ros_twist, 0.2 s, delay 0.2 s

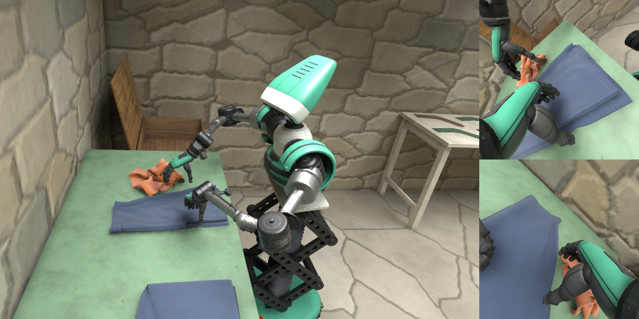R 480 -125 897, 0 0 -100, 100 6 0, 88, tips 15 -5 125, 21 98 125, 4 98 125, -12 99 122, -28 99 105. L 407 54 848, 2 -4 -100, -11 99 -5, 87, tips 15 4 124, 21 -98 125, 4 -98 125, -13 -96 122, -28 -96 106. Base. Camera 554 1232 1750, -21 -86 -47, -98 18 11

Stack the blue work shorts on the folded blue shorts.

right_twist: {linear: {x: 0.000, y: 0.000, z: 0.000}, angular: {x: 0.00, y: 0.00, z: 0.00}}
right_gripper: {position: 0.088}
right_thumb: {thumb_x: 0.000, thumb_y: 0.000, thumb_z: 0.000}
right_index: {index_x: 0.000, index_y: 0.000, index_z: 0.000}
right_middle: {middle_x: 0.000, middle_y: 0.000, middle_z: 0.000}
right_ring: {ring_x: 0.000, ring_y: 0.000, ring_z: 0.000}
right_little: {little_x: 0.000, little_y: 0.000, little_z: 0.000}
left_twist: {linear: {x: 0.038, y: 0.002, z: 0.043}, angular: {x: 0.03, y: 0.04, z: -0.68}}
left_gripper: {position: 0.089}
left_thumb: {thumb_x: 0.000, thumb_y: 0.000, thumb_z: 0.000}
left_index: {index_x: 0.000, index_y: 0.000, index_z: 0.000}
left_middle: {middle_x: 0.000, middle_y: 0.000, middle_z: 0.000}
left_ring: {ring_x: 0.000, ring_y: 0.000, ring_z: 0.000}
left_little: {little_x: 0.000, little_y: 0.000, little_z: 0.000}
cmd_vel: {linear: {x: 0.000, y: 0.000}, angular: {z: 0.00}}
